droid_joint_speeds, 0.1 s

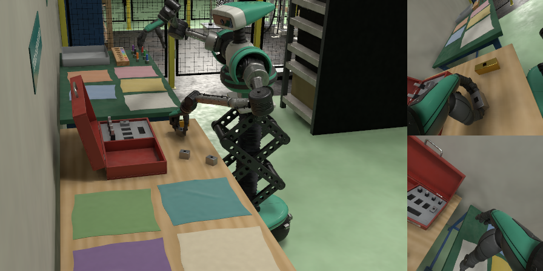R joints 111 29 -62 102 -108 109 -115, 480 -50 375, 0 0 -100, 100 0 0, 96, tips 15 -12 123, 21 106 124, 4 106 125, -13 107 122, -28 104 102. L joints 23 81 -33 131 84 -47 -19, 375 193 29, 0 -1 -100, -50 86 -1, 37, tips 15 -21 124, 24 -72 125, 7 -73 125, -10 -40 61, -21 -40 55. Torso joints 228. Base. Camera 697 2283 951, -19 -89 -41, -98 19 2

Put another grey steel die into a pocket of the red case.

[0.00, 0.00, 0.00, 0.00, 0.00, 0.00, 0.00, 0.00, 0.000, 0.000, 0.000, 0.000, 0.000, 0.000, 0.000, 0.000, 0.000, 0.000, 0.000, 0.000, 0.000, 0.000, 0.000, 0.04, 0.04, 0.05, 0.04, 0.07, -0.04, 0.02, 0.77, 0.000, 0.000, 0.000, 0.000, 0.000, 0.000, 0.000, 0.000, 0.000, 0.000, -0.004, -0.015, -0.002, -0.005, -0.009, 0.000, 0.000, 0.000, 0.00]
